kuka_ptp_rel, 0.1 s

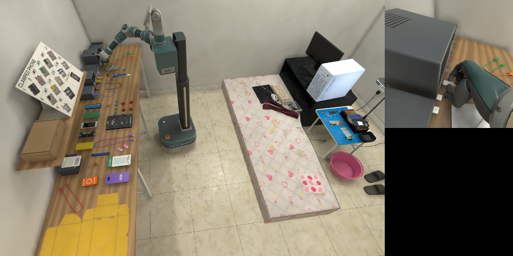R joints 87 56 -123 71 -130 65 -28, 597 -528 29, 41 -11 -90, -24 -97 1, 2, tips 15 35 106, 18 58 109, 6 45 63, -10 44 56, -22 41 51. Torso joints 700. Base. Camera 193 1417 1305, -15 -58 -80, -96 27 -1

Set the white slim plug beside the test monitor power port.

PTP_REL {A1 0.02, A2 -0.06, A3 0.03, A4 0.01, A5 0.07, A6 0.18, A7 0.07}
GRIP(0.0)
